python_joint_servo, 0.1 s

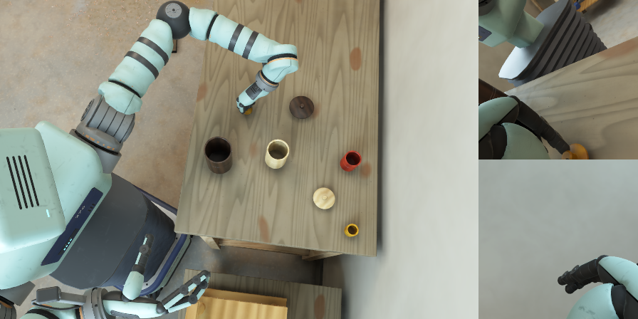R joints 118 62 -51 126 -142 61 -40, 409 61 1323, 6 100 -8, 100 -6 4, 81, tips 13 -10 103, 18 89 104, 3 90 105. L joints -24 91 27 91 -98 124 18, 296 513 884, 0 0 -100, 41 91 0, 2, tips 13 -29 104, 13 -50 105, 5 -37 61. Torso joints 174. Camera 503 84 1893, -14 26 -95, 88 48 0
right.servo_j([2.058, 1.085, -0.884, 2.192, -2.477, 1.069, -0.702])
right.gripper.move(0.081)
right.move_thumb(0.013, -0.010, 0.103)
right.move_index(0.018, 0.089, 0.104)
right.move_middle(0.003, 0.090, 0.105)
left.servo_j([-0.420, 1.596, 0.471, 1.594, -1.702, 2.172, 0.308])
left.gripper.move(0.002)
left.move_thumb(0.013, -0.029, 0.104)
left.move_index(0.013, -0.050, 0.105)
left.move_middle(0.005, -0.037, 0.061)
torso.move(0.174)

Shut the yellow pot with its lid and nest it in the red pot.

right.servo_j([2.058, 1.086, -0.884, 2.193, -2.477, 1.069, -0.702])
left.servo_j([-0.460, 1.605, 0.543, 1.596, -1.714, 2.217, 0.297])
left.gripper.move(0.000)
left.move_thumb(0.014, -0.036, 0.102)
left.move_index(0.014, -0.044, 0.103)
left.move_middle(0.005, -0.037, 0.058)
